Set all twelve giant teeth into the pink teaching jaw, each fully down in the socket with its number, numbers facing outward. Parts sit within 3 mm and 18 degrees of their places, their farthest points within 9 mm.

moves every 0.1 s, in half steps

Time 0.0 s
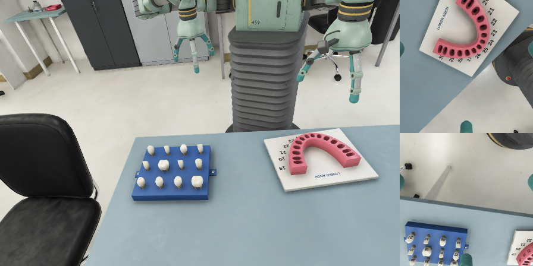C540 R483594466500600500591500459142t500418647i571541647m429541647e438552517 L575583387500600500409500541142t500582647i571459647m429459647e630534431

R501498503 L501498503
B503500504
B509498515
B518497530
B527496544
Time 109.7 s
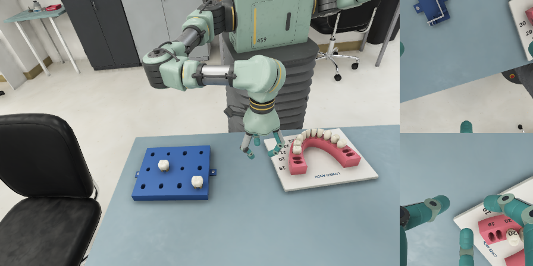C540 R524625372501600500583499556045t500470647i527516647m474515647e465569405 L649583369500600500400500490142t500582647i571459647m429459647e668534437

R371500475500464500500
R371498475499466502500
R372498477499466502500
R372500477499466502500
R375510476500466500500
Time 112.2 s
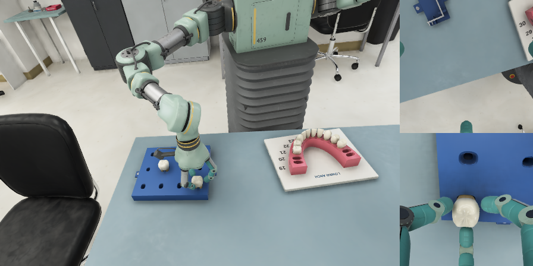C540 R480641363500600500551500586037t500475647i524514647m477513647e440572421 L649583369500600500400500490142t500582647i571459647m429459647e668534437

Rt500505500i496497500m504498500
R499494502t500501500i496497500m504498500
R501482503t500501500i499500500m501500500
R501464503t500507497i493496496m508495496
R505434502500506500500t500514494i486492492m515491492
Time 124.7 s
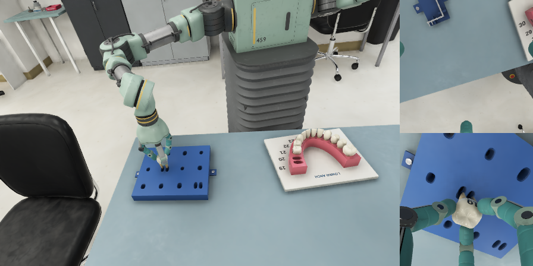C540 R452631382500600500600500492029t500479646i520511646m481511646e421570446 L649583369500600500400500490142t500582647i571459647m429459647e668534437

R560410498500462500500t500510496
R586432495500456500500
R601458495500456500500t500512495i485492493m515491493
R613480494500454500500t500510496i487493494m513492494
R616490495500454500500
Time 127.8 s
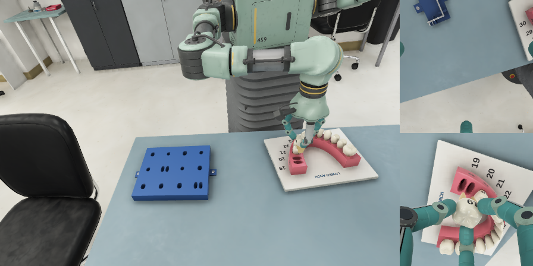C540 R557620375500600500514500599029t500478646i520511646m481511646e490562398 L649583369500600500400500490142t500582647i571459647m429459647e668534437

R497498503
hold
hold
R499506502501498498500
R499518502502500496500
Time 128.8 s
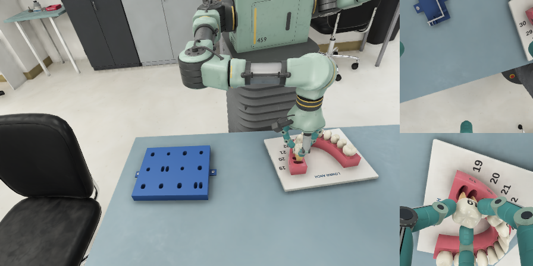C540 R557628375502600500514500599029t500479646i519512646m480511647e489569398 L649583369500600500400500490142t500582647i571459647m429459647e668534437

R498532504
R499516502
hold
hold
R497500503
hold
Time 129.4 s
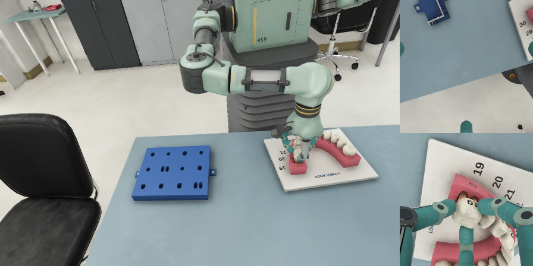C540 R557634375502600500513500599029t500479646i519512646m480511647e489572399 L649583369500600500400500490142t500582647i571459647m429459647e668534437

Rt500512495i484491492m516491492
R498508504t500519491i476486485m525486485
R498518504t500521489i473485483m527484483
R498526504t500522488i471484481m528484481
R498528504t500525486i468483478m531482478
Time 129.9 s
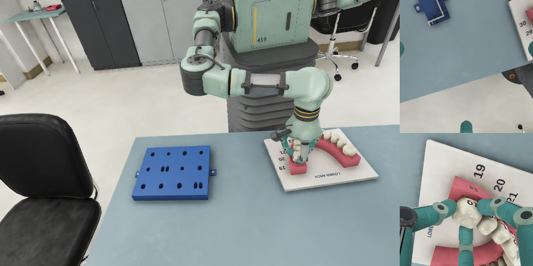C540 R557637375502600500514500599027t500479646i519511646m481510646e489573399 L649583369500600500400500490142t500582647i571459647m429459647e668534437

R498528504t500528484i466481474m534481474
R498530504t500529483i465480473m536481473
R498534505m536481473
R498538505
R498538505
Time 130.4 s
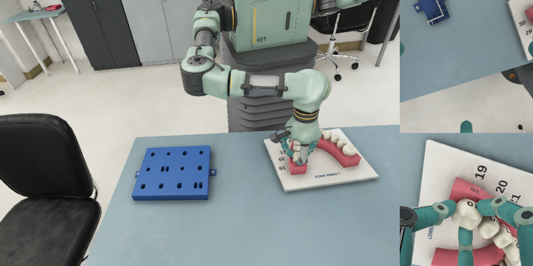C540 R557638375502600499514501599027t500479645i519511644m481510645e489575399 L649583370500600500400500490142t500582647i571459647m429459647e668534436

hold
R498538505
Ri466480475
hold
R498534505t500522488i473484483m528484482
R498520505t500508497i490494496m511494496
R498506505t500499500i500500501m500500501
R498504505t500498500i501501500m499501500
R498502505t500497500i502501500m498501500
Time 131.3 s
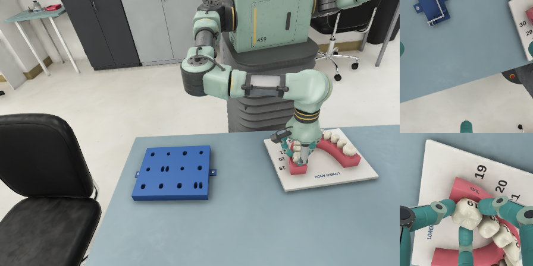C540 R557638375502600500514500599030t500478645i521512645m480511646e490574399 L649583369500600500400500490142t500582647i571459647m429459647e668534436

R496494505t500497500i503502500m497502500
R496478505t500487501i512507502m488508501
R498458504t500478501i519511502m481512501
R498444504t500474501i523513502m478514501
R499430502t500479500i518511500m481511500
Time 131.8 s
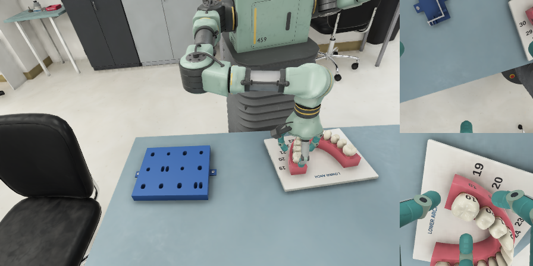C540 R557634375502600500514500599066t500459647i535520647m465520647e489571398 L649583369500600500400500490142t500582647i571459647m429459647e668534437

R498418504
R500416509
R502422516499500502500t500498500
R504444526501500503500
R507464534i501500500
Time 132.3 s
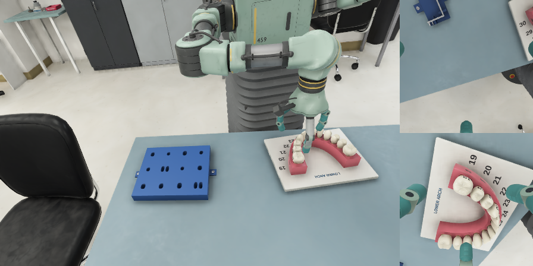C540 R557616377501600500514500599099t500442646i549529646m450529647e489559399 L649583369500600500400500490142t500582647i571459647m429459647e668534437

R506482536
R506492531
R502496521
hold
R498498504
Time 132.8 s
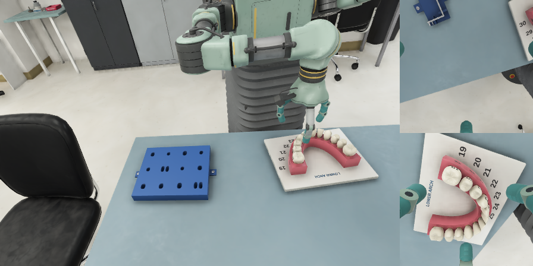C540 R558614383500600500513500599100t500442646i550529646m450529647e490558399 L649583369500600500400500490142t500582647i571459647m429459647e668534437

hold
hold
hold
hold
hold
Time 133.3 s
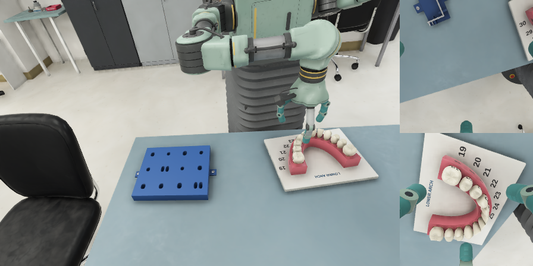C540 R559614383500600500514500599100t500442646i550529646m450529647e490558399 L649583369500600500400500490142t500582647i571459647m429459647e668534437

hold
hold
hold
hold
hold
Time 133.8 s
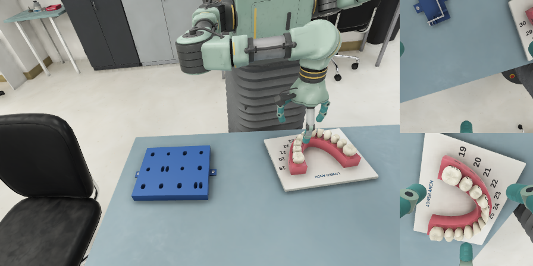C540 R559614383500600500514500599100t500442646i550529646m450529647e490558399 L649583369500600500400500490142t500582647i571459647m429459647e668534437

done
